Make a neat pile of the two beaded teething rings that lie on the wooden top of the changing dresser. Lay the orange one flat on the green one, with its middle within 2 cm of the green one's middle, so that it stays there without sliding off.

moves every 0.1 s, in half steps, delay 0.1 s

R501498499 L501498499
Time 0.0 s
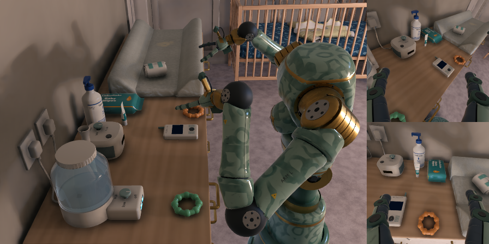C533 R515618541410544502497488599083t500451596i500549597e602638550 L506609443446543572576490564083t500550596i500451597e533642376

Rt500498499i500502499
Rt500491495i500509495
Rt500483489i500517489
Rt500480485i500521485
Rt500485488i500517487
hold
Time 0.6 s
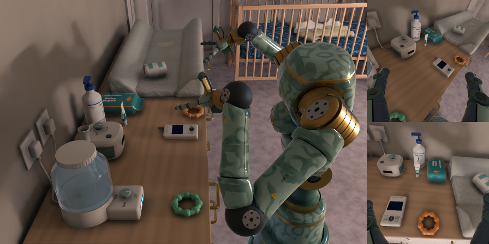C533 R515618541410544502497488599083t500432584i500567586e602638550 L506609443446543572576490564083t500550596i500451597e533642376

hold
hold
R501502499500502500500i500500499
R497516503496512496500t500511509i500489508 L504490499
R492532506493524490500i500490508 L504480499
R487546507490534485500i500492505 L503472497
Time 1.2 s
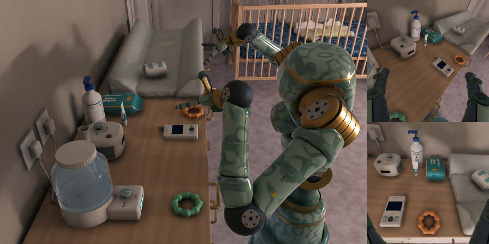C533 R514621542411546507502490599083t500433585i500566587e602638550 L506608443446543572576490564083t500550596i500451597e532641376

R486552509487540482500t500501500i500498500 L501466499
R490556507484542482500t500498498i500501498 L501460499
R493558507484542482500t500501501i500511491 L503456497
R494562503486542480500t500508505i500499500e466470520 L503456497
R494566500486542480500t500502502i500508493e461460523 L504458499
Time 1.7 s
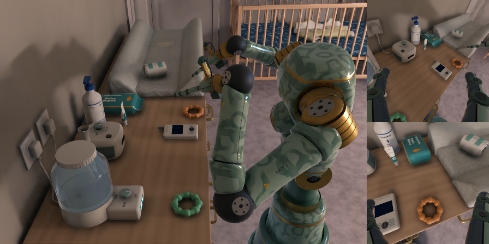C533 R511636544427562529537499593083t500438588i500563589e596635554 L506598443446543572577490564083t500550596i500451597e527633378

R497572497486542480500t500501501i500498501e456468519 L503462500
R499576496487540482500t500516507i500482509e453488510 L501468499
R501574496487536485500t500499499i500500499e458514498 L503474497
R501568493490532487500i500501498e466540486 L503480497
R500558492493522490500t500493496i500504497e474554478 L504488499
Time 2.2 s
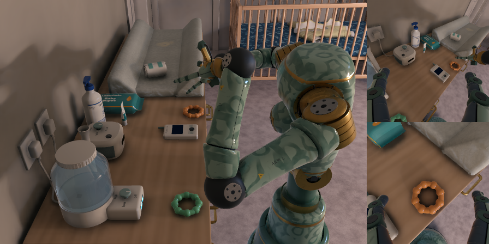C533 R510656544452576543567501574083t500445593i500557592e586631557 L506590443446543572577490564083t500550596i500451597e522625380

R500544492494514492500t500496498i500502499e483552475
R501524493t500498499e491534483
R501508496499502499500
hold
hold
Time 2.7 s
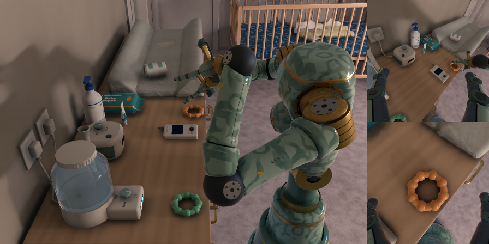C533 R510664543460580544574500567083t500439589i500561590e582641552 L506589443446543572577490564083t500550596i500451597e522624380

hold
hold
R504496499 L503498497
R506496500 L504498496
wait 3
R499514501t500503502i500494503e500518489
R494532503t500507504i500487506e504538476
